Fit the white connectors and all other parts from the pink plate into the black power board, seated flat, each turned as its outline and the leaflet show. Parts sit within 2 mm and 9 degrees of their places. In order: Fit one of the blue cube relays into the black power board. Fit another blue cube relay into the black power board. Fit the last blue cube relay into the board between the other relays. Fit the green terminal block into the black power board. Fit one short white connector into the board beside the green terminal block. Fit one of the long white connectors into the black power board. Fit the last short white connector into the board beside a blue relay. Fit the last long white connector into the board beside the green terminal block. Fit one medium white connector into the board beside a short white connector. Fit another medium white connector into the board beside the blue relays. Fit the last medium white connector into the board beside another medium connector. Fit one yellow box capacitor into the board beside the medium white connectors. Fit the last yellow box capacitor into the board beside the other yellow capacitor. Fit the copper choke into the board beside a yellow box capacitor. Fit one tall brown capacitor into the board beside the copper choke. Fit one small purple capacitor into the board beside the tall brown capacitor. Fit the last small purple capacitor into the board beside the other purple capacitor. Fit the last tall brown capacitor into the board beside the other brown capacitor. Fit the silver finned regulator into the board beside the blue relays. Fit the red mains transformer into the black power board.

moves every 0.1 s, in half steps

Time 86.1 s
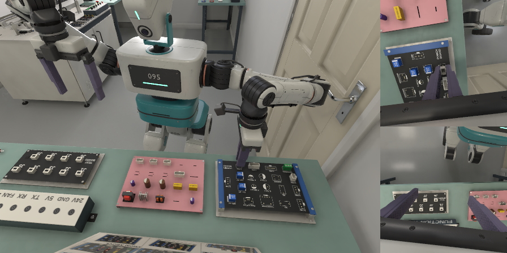C543 R414588380500600500597500474128e366537435 L539633346500600500509500600014e598591385

L498516500
L500518500
L500516500
L500510500
hold
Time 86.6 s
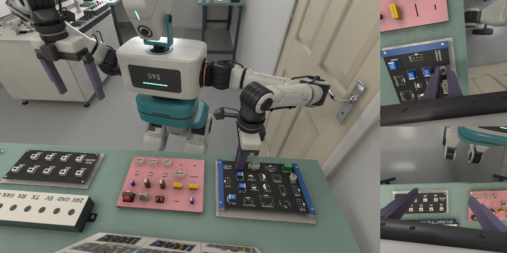C543 R414588380500600500597500474128e366537435 L539637346500600500509500600014e599592386

hold
L500500500500500500510
L500500500500500500507
hold
hold
L500494500
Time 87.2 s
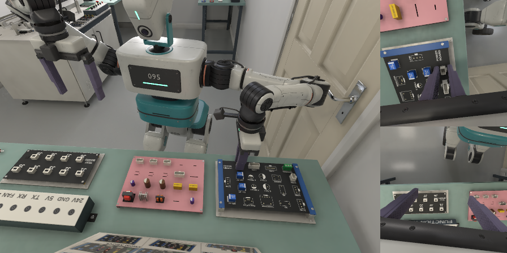C543 R414588380500600500597500474128e366537435 L539637346500600500509500600021e599592386

L500482500
L489472498
L469464496e479478468
L439470492e464474446
L412484488
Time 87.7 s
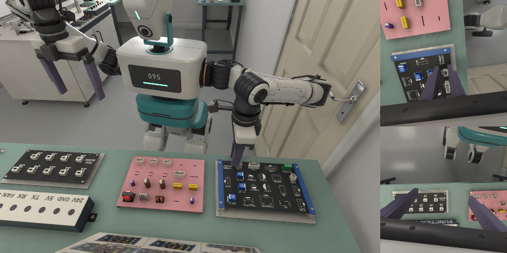C543 R414588380500600500597500474128e366537435 L532629345500600500509500600021e594588379

L393498487500500500504
L389502486
L391504488500500502500
L391508488
L400516488e420488449
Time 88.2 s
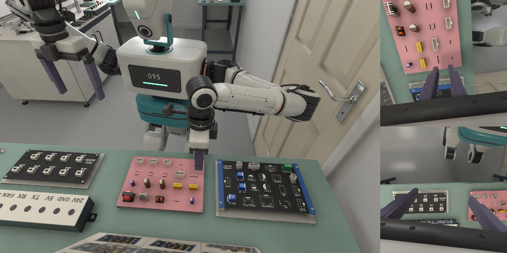C543 R414588380500600500597500474128e366537435 L503630342500600500508500600025e573584358

L418524488
L445526491
L473526495
L492518500
L500510500
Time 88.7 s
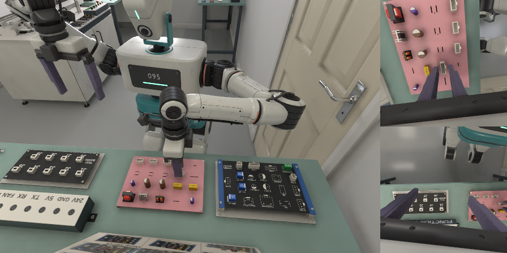C543 R414588380500600500597500474128e366537435 L490636341500600500508500600025e562585352

hold
hold
hold
L500512500
L500524500
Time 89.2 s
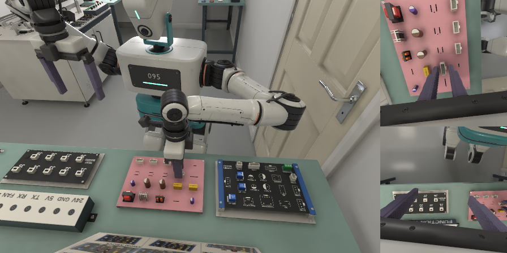C543 R414588380500600500597500474128e366537435 L490638341500600500509500600025e563585352

L502524500
L500514500
L500506500
hold
L500500500
L500500500500500500484
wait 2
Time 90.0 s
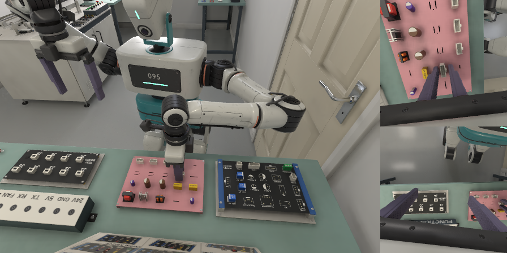C543 R414588380500600500597500474128e366537435 L490641340500600500508500600025e563587352

hold
hold
hold
hold
L500500500500500500494
hold
L500500500500500500504
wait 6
L500490500
L502476500
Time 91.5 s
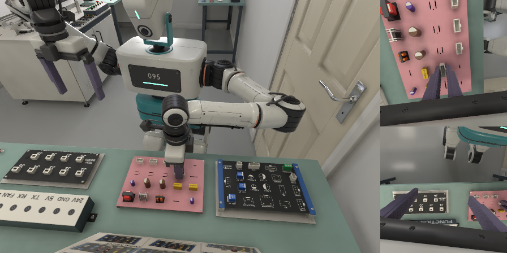C543 R414588380500600500597500474128e366537435 L490640340500600500508500600014e563587352

L513462501
L529452502
L558452502e544480528
L582460503e567474546
L595472505e574486554
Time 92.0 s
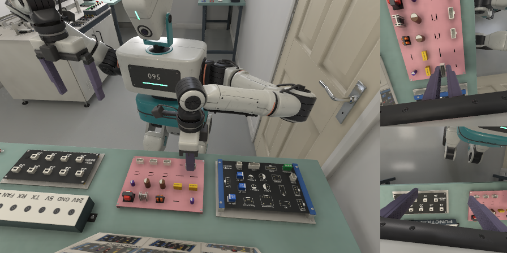C543 R414588380500600500597500474128e366537435 L502629341499600500509500600014e573582358

L599484506e573504556
L599494506
L599498506
L601500506
L601500506
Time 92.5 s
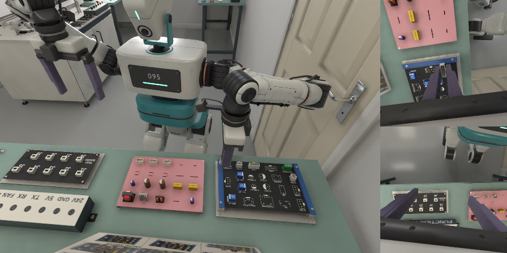C543 R414588380500600500597500474128e366537435 L529627342499600500509500600014e592586375

L601500506
L601502506
L599502506
L597504505
L582514503
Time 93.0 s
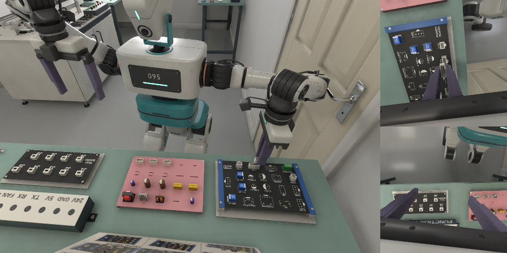C543 R414588380500600500597500474128e366537435 L556627344499600500509500600014e603592394

L564524503
L535526501
L513522501
L502512500
L500504500
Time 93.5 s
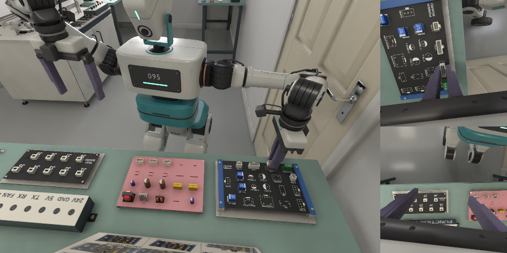C543 R414588380500600500597500474128e366537435 L565633344500600500509500600014e605594401

hold
L500500500
hold
L500508500
L500516500
L500518500
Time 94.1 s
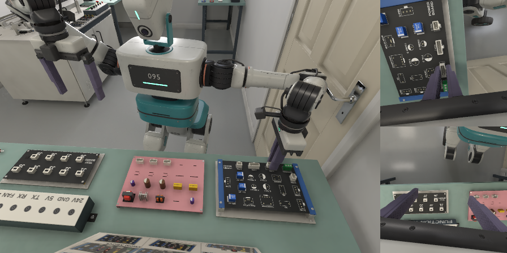C543 R414588380500600500597500474128e366537435 L565635344500600500508500600014e605594402

L500516500
L500510500
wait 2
L498502500500500500510
L498502500500500500507
hold
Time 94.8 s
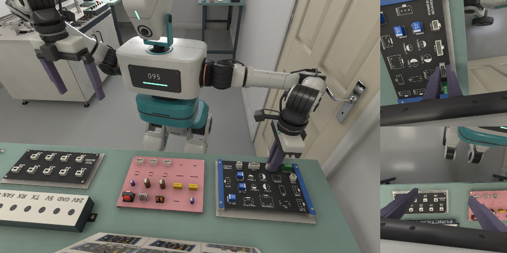C543 R414588380500600500597500474128e366537435 L565637344500600500508500600020e606594402

L500500500
L500494500
L500484500
L486476501500498500500
L460470504500494500500
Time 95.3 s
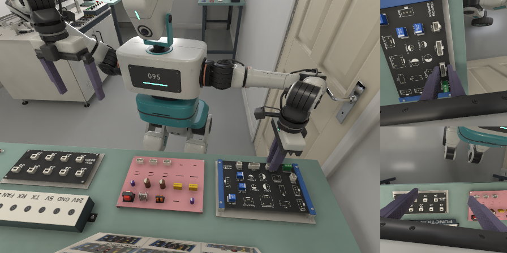C543 R414588380500600500597500474128e366537435 L564634344499600500508500600021e605594401

L429474504500480500500
L402482508500460500500
L387488509500444500504
L388494511500436500500e463474428
L394500510500434502509
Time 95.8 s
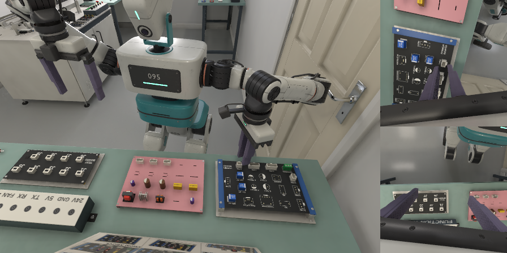C543 R414588380500600500597500474128e366537435 L538629347501600500469501595025e598589384

L398500509500434502500
L400500508500434502505
L400500508500432502500
L400500508500432502500
L398500509500432502500e425468442
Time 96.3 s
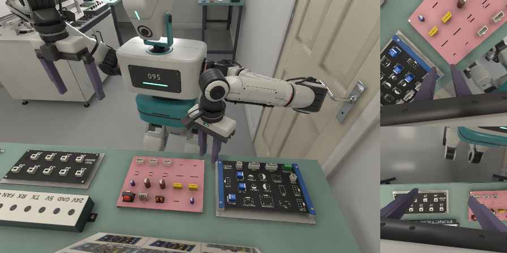C543 R414588380500600500597500474128e366537435 L511629349501600500419501559035e581582365

L391504508500434502500e417466446
L386508509500436502500e408472448
L394514510498448502500e410478457
L412522508498466502500
L438524505498482502500
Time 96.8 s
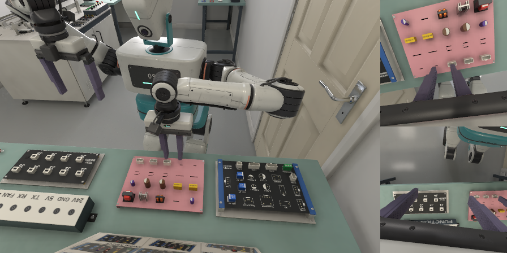C543 R414588380500600500597500474128e366537435 L483632352501600500401501512035e557575352

L469526500500492502500
L490520500
L498510500
hold
hold
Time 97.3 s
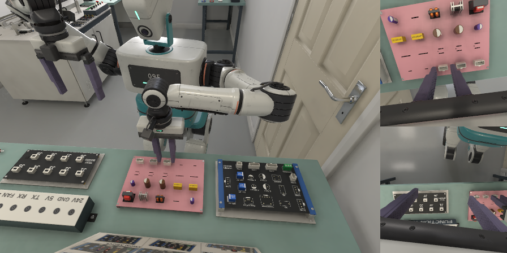C543 R414588380500600500597500474128e366537435 L479636352500600500400500509035e553576350

L502514498
L502526498
L502524500
L500514500
hold
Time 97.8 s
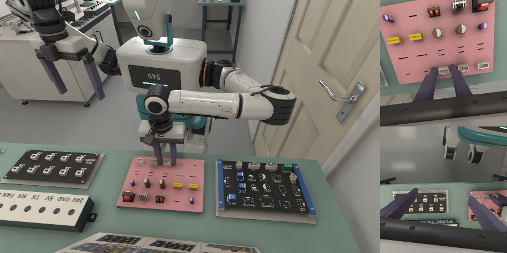C543 R414588380500600500597500474128e366537435 L479641352500600500400500509035e554579350

L500502500
L500500500500500500483
hold
hold
hold
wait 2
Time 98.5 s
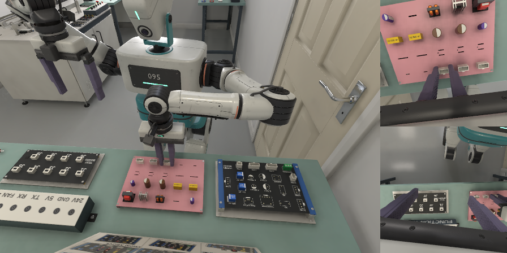C543 R414588380500600500597500474128e366537435 L479641352500600500400500509024e554579350

L500490500500500500492
L502476500
L515460495500502500500
L534448489500506500500
L566450482500522500500
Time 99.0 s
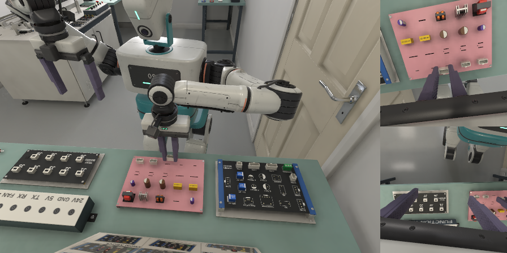C543 R414588380500600500597500474128e366537435 L484632350500600500401500513024e557576352

L595460474500538500500
L610474469500548500500
L614488470500554498500e584520550
L614498470499558496500e578522553
L614500468500560498500
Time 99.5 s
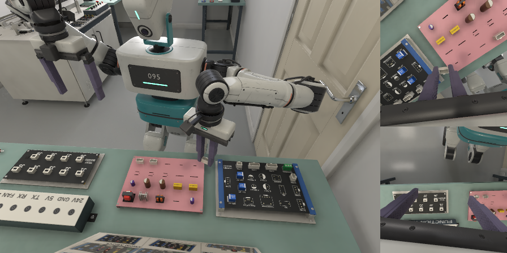C543 R414588380500600500597500474128e366537435 L511627343499600500415500553024e580581364

L614502468500562498500
L614500468500564498500
L614500468500564498500
L614500468500564498500
L614502468500562498500
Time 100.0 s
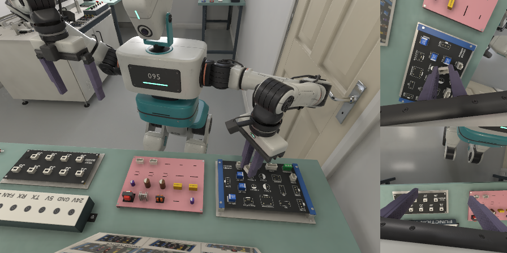C543 R414588380500600500597500474128e366537435 L545627333499600501465499594024e595588380

L614500466498558498500
L616504466498554498500
L612508469499548496500
L596514472499534496500
L575520476500522498500
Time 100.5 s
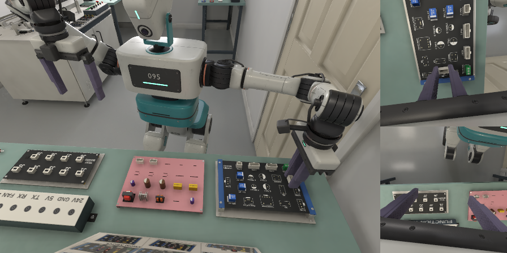C543 R414588380500600500597500474128e366537435 L574629325499600501506499600024e600591388

L546524486
L519522494
L505514497498500498500
hold
hold
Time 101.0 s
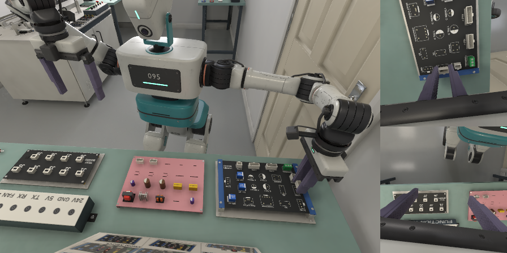C543 R414588380500600500597500474128e366537435 L578633324500600500508500600024e601592391

L498500498
hold
hold
hold
L498500498
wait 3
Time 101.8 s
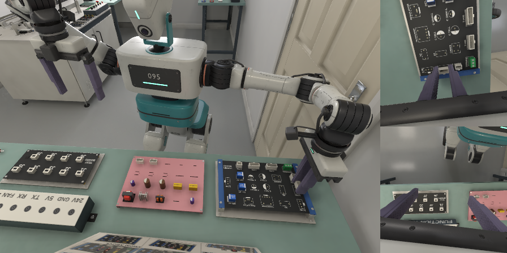C543 R414588380500600500597500474128e366537435 L578633324500600500508500600024e601592390

L500508502
L500516502
L502518500
L500516500
L500510500
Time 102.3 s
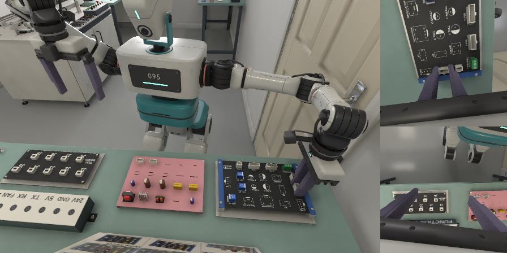C543 R414588380500600500597500474128e366537435 L578637324500600500508500600024e602593391

hold
hold
L500500500500500500510
L500500500500500500507
hold
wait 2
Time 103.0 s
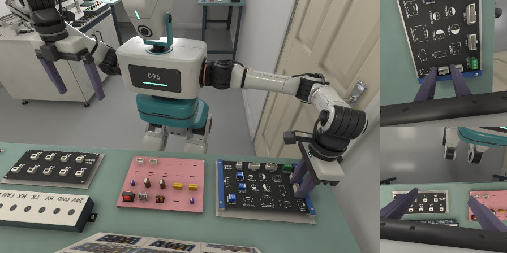C543 R414588380500600500597500474128e366537435 L578637324500600500508500600034e602593391

hold
L500494500
L500484500
L490472502
L471464506
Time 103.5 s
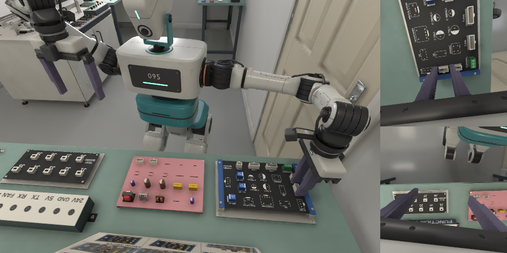C543 R414588380500600500597500474128e366537435 L578634324500600500508500600031e601592390

L446468513
L420484519
L402496522e488488480
L397500525
L397500525
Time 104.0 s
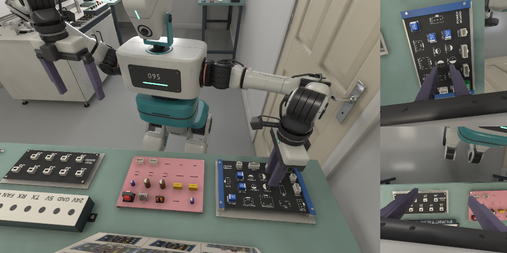C543 R414588380500600500597500474128e366537435 L558629329500600499508500600031e598590385

L397502525
L397502523500500502497
L399500523
L399500525e460478453
L397500525
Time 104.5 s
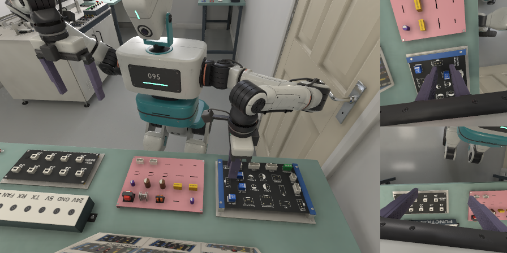C543 R414588380500600500597500474128e366537435 L531629336501600499508501600031e589586372

L397500523
L397500525500500502497
L399500525
L399500525
L399500523
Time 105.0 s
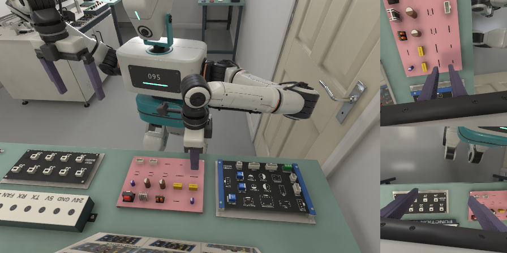C543 R414588380500600500597500474128e366537435 L500629343501600499508501600025e571581357

L399500523e416480460
L399500525e414478467
L399502525500502502500e408482472
L399504523
L399508523500500502500
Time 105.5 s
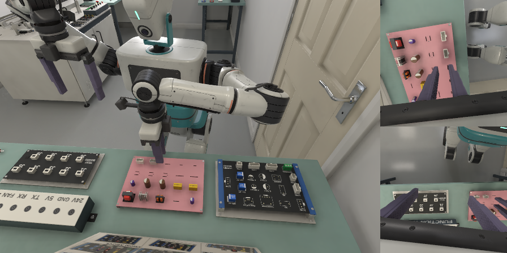C543 R414588380500600500597500474128e366537435 L472630350501600500509500600025e546576349

L409516523
L424522518
L449526512
L475524505
L492518502
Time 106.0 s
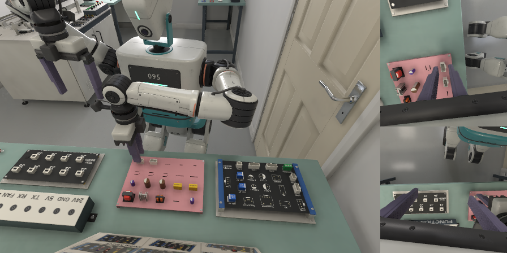C543 R414588380500600500597500474128e366537435 L455635355501600500509500600025e529578347

hold
hold
hold
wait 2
L502500500
hold
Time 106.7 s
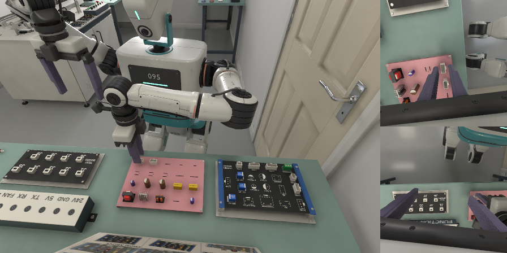C543 R414588380500600500597500474128e366537435 L455636355500600500509500600025e529578347

hold
hold
L500514500
L502524500
L502522500
L500514500
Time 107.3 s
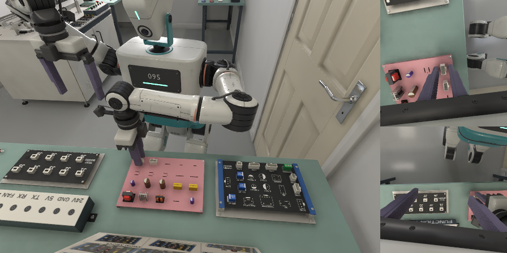C543 R414588380500600500597500474128e366537435 L455640354500600500509500600025e530580346

hold
hold
L500500500500500500484
hold
hold
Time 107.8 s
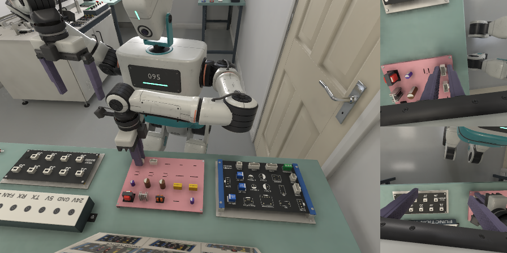C543 R414588380500600500597500474128e366537435 L455641354500600500509500600019e530581346

hold
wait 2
L500490500
L502476500500498500490
L517456494500490500500
L540444488500478500500
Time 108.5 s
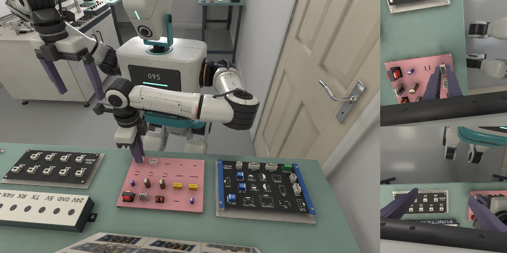C543 R414588380500600500597500474128e366537435 L457636354500600500505500600014e531578347

L573456479500458500500
L600476469500438500500e597484517
L608490468502428500500
L604496468502428498500
L598502472502428498500
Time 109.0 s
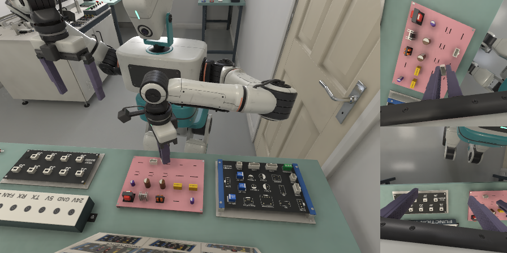C543 R414588380500600500597500474128e366537435 L481629346499600500452500588014e555575351

L596500472502428498500
L598500472500428498500
L600500469500428498500
L606502468500428498500
L609504465500430498500
